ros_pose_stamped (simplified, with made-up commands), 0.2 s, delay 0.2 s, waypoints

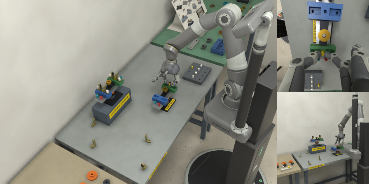R 484 56 139, 4 1 -100, 98 20 4, 6, tips 0 -17 175, 30 102 174, 0 13 177, -30 94 176. Base. Camera -455 1213 1494, 53 -49 -69, -72 -69 -6
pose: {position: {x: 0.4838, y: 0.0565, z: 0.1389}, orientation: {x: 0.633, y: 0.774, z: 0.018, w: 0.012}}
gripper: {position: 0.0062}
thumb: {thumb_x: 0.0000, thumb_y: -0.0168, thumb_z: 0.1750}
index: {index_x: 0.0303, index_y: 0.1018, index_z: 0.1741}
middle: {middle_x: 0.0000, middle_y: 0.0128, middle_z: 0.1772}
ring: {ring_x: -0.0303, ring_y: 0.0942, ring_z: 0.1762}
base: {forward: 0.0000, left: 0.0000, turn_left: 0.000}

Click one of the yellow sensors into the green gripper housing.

pose: {position: {x: 0.4834, y: 0.0560, z: 0.1355}, orientation: {x: 0.635, y: 0.773, z: 0.015, w: 0.011}}
gripper: {position: 0.0000}
thumb: {thumb_x: 0.0000, thumb_y: -0.0016, thumb_z: 0.1686}
index: {index_x: 0.0303, index_y: 0.1084, index_z: 0.1696}
middle: {middle_x: 0.0000, middle_y: -0.0112, middle_z: 0.1654}
ring: {ring_x: -0.0303, ring_y: 0.0940, ring_z: 0.1763}
